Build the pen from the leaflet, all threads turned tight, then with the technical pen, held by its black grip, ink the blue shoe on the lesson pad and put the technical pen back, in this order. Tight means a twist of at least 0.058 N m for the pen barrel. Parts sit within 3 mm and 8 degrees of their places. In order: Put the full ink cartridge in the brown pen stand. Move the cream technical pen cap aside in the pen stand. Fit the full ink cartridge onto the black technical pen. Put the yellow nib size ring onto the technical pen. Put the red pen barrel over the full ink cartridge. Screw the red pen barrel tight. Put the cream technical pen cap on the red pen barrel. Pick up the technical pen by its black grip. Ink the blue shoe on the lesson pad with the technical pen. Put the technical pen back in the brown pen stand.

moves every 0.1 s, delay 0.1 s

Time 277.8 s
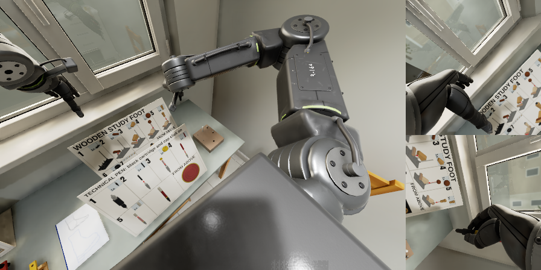C555 R476586361530583547416499555007t515530604i518551605m504548605r491530591l485530576e556536342 L409567324500600500560500420081t513510603i518411604m503410605r489410602l476412586e394513235 E464555

Rr500497496l502496495
Rl502499499
Rr501499498l502500500
Ri500493498r501498497l502501500
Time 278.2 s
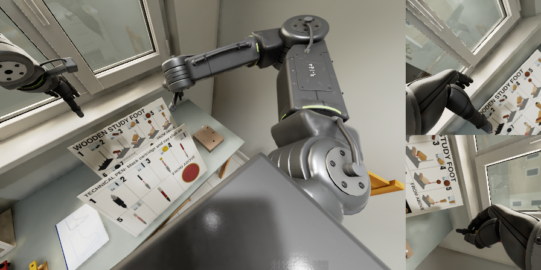C555 R476586361530583547416499555007t515529604i518551605m504548605r491528588l485527574e556536342 L409567324500600500560500420081t513510603i518411604m503410605r489410602l476412586e394513235 E464555

hold
hold
B500502500
B498507501
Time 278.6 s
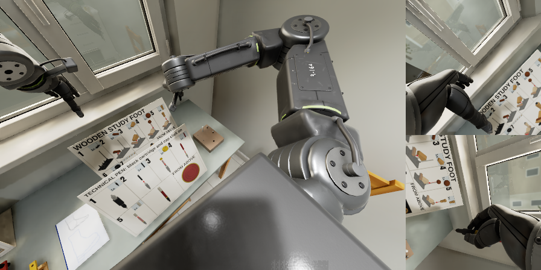C555 R476586361530583547416499555007t515530604i518551605m504548605r492528588l486528574e556536342 L409567324500600500560500420081t513510603i518411604m503410605r489410602l476412586e394513235 E464555

B496514502
B494522503
R498497495501500499500 B493530504
R498498496 B491537505
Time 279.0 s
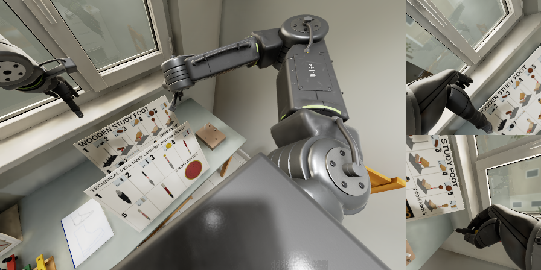C555 R476586361530583547416499555007t515530604i518551605m504548605r492528588l486528574e555535341 L409566324500600500560500420081t513510603i518411604m503410605r489410602l476412586e393513233 E464555

B489544506
B487550507
B485555508
B484560509
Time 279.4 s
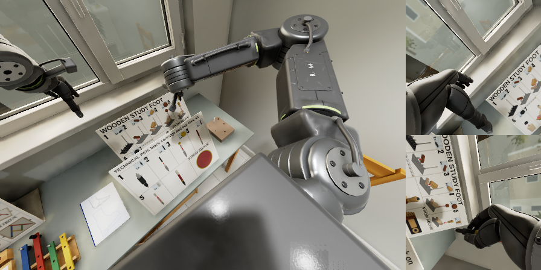C555 R476586361531582547416500555007t515530604i518551605m504548605r492528588l486528574e556535341 L409567324500600500560500420081t513510603i518411604m503410605r489410602l476412586e394513234 E464555

B483564510
B483568510
B482570510
B481572510
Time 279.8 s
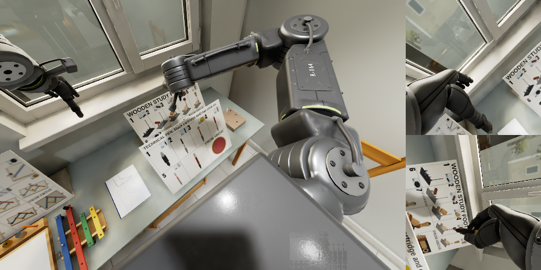C555 R476586361531582548416500555007t515530604i518551605m504548605r492528588l486528574e556535342 L409567324500600500560500420081t513510603i518411604m503410605r489410602l476412586e394513234 E464555

B481573510
B481574510
B481573511
B481571511
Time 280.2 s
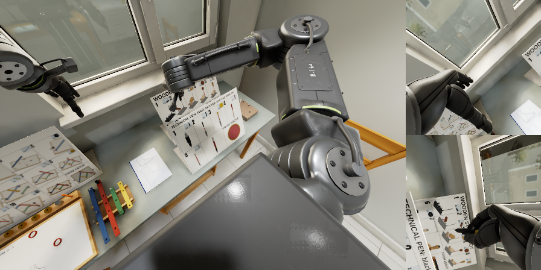C555 R477586361531582548416500555007t515530604i518551605m504548605r492528588l486528574e556535342 L409567324500600500560500420081t513510603i518411604m503410605r489410602l476412586e394513235 E464555

B482568510
B483565509
B484561508
B486556508
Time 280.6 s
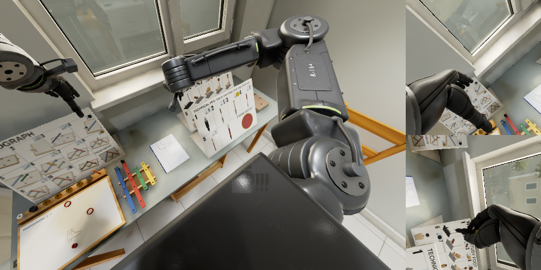C555 R477586362531582548416500555007t515530604i518551605m504548605r492528588l486528574e556535342 L409567324500600500560500420081t513510603i518411604m503410605r489410602l476412586e395513235 E464555

B487550507
B489544506
B490538505
B492531505
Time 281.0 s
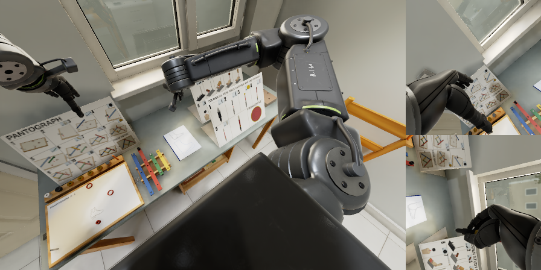C555 R477586362531582548416500555007t515530604i518551605m504548605r492528588l486528574e557535342 L409567324500600500560500420081t513510603i518411604m503410605r489410602l476412586e395513235 E464555

B494524504
B496516502
B498508501
hold
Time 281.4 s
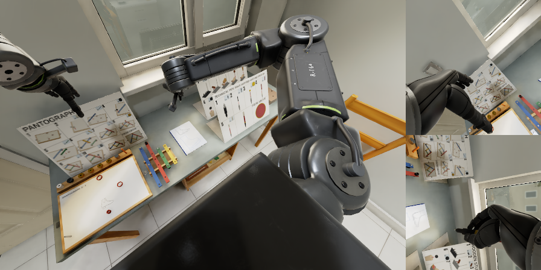C555 R477585362531582548416500555007t515530604i518551605m504548605r492528588l486528574e557536343 L409567325500600500560500420081t513510603i518411604m503410605r489410602l476412586e395513236 E464555

hold
hold
hold
hold
